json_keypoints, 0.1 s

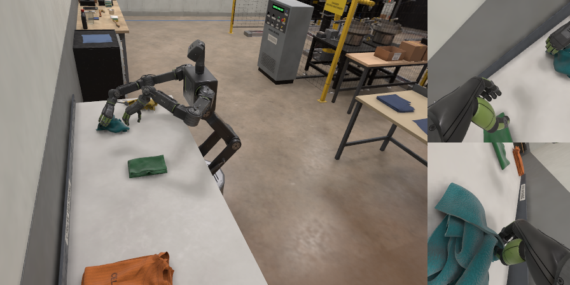R 691 -40 870, 49 -4 -87, 8 100 1, 1, tips 16 43 122, 21 59 125, 4 59 124, -12 55 122, -28 57 109. L 525 266 1053, 0 0 -100, -100 1 0, 50, tips 15 -15 124, 21 -79 125, 4 -79 125, -13 -80 122, -28 -81 110. Base. Camera 658 1821 2001, -33 -75 -58, -93 35 8
{"right": {"points": [632.5, -35.5, 975.0, 690.1, -50.0, 870.3, 691.8, -29.4, 870.4], "thumb": [15.9, 43.0, 122.0], "index": [21.2, 58.6, 125.3], "middle": [4.0, 58.9, 124.2], "ring": [-12.4, 54.8, 121.8], "little": [-27.6, 56.8, 109.0]}, "left": {"points": [524.7, 266.6, 1173.1, 490.1, 266.2, 1053.1, 559.6, 265.8, 1053.1], "thumb": [15.1, -14.6, 124.2], "index": [20.8, -78.9, 125.1], "middle": [3.8, -79.3, 125.0], "ring": [-12.6, -79.8, 121.8], "little": [-27.6, -81.4, 109.6]}, "base": [0.0, 0.0, 0.000]}

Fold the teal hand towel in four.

{"right": {"points": [632.0, -37.8, 993.6, 686.1, -50.5, 886.8, 688.3, -30.6, 887.4], "thumb": [16.7, 53.0, 118.0], "index": [20.6, 49.8, 122.3], "middle": [4.1, 56.1, 123.1], "ring": [-12.4, 54.7, 121.8], "little": [-27.6, 56.8, 109.1]}, "left": {"points": [524.7, 266.5, 1173.2, 490.0, 266.1, 1053.2, 559.3, 265.8, 1053.2], "thumb": [15.3, -14.6, 124.2], "index": [20.9, -79.0, 125.1], "ring": [-12.6, -80.4, 121.8], "little": [-27.6, -82.2, 109.6]}, "base": [0.1, 0.2, 0.000]}
